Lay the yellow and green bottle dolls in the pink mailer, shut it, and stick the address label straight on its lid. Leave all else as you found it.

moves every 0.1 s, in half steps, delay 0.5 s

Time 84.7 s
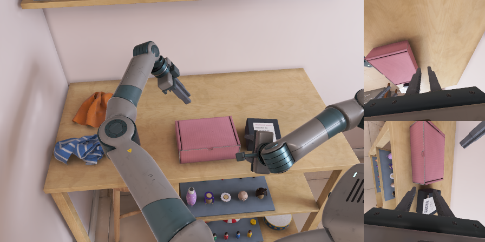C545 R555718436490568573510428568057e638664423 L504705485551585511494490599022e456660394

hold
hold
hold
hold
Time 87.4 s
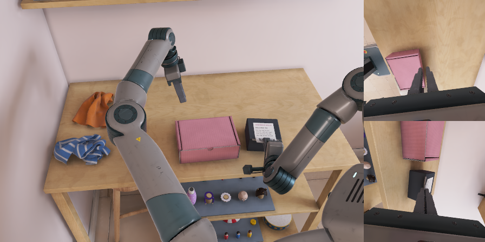C545 R575721445511541591503409541002e623641418 L499700479524597502490500600012e462648396

R501452491
R500454496
R496454500
R488450500
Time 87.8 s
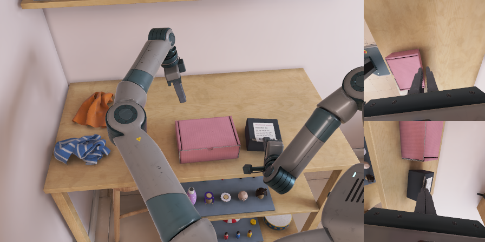C545 R575721445511541590503409541000e624640418 L499701479524597502490500600012e463648396

R466446503500498500500e494458483
R443444506500494500500
R408448511500490500500
R383456515500488500500
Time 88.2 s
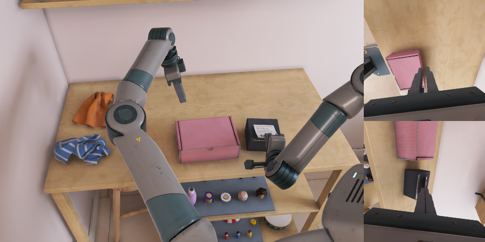C545 R575714444511542590503409542000e626634416 L499700479524597502490500600012e462648395

R362466519500486500500
R352478520500486500500e412504483
R349490520500486500500
R353502518502486501500
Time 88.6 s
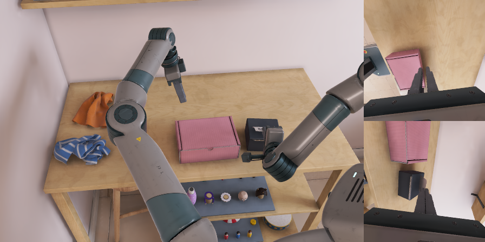C545 R570705445510543590503410542000e626628413 L499700479524597502490500600012e462648395

R368512515502486501500
R390520514502488501500
R428516509502490501500
hold
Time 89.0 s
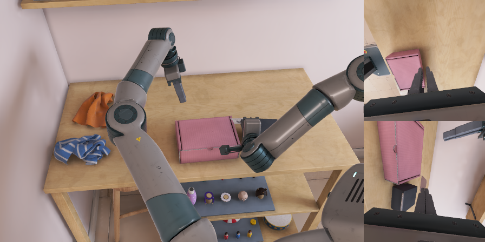C545 R549699448505543590500410543000e614626411 L499700479524597502490500600012e462648396

hold
hold
hold
hold
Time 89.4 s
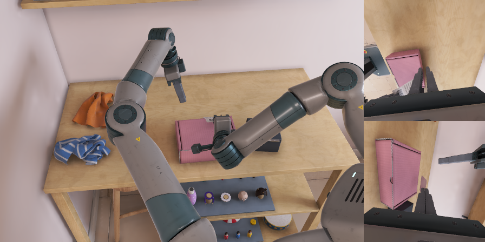C545 R526701452499543590497410543000e599630408 L499700479524597502490500600012e463648396

R501512498 L522512483
R501524498 L543526467501500503500
R502534497 L560536454500500504500
R502534492 L562538453500500504500
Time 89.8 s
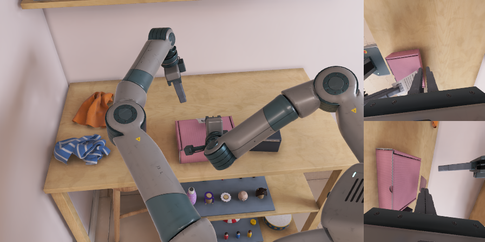C545 R522702452496542591496409542000e596632408 L499700479524597502490500600012e463648396

R503536488 L561538455500500504500
R505536484 L559540458500500504500
R503536483 L554540467499500506500e506508506
R504534481 L547542474498500508500
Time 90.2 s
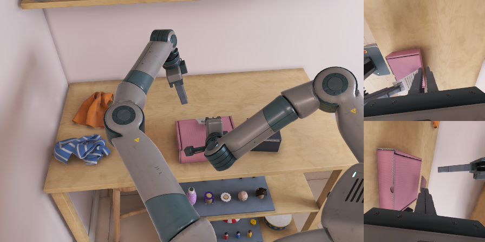C545 R522704452496542591496409542000e596633408 L502702477524597502490500600012e461649395

R505534484 L542544488498500511500
R505532487 L536544493498500511500
R503524490 L525546496
L515544497
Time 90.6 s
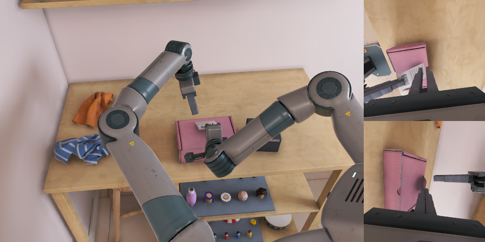C545 R522709451496542591496409542000e594637409 L510708470521598502490500600012e458651393

L504532498
hold
L501504498
R502498497
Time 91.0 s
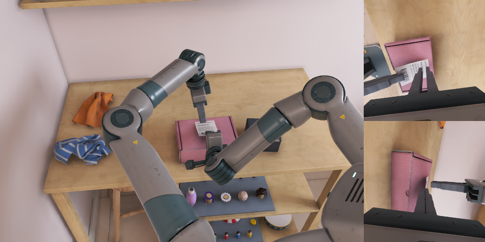C545 R522715449496542591496409542000e592641410 L518715467516599502490500600012e460652395

hold
hold
R502498497499498502512
hold
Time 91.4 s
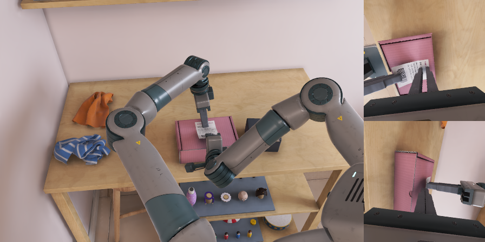C545 R522718448496542591496409542000e592643410 L520722467514599501490500600012e461655396

hold
R503496499500500500500
hold
hold
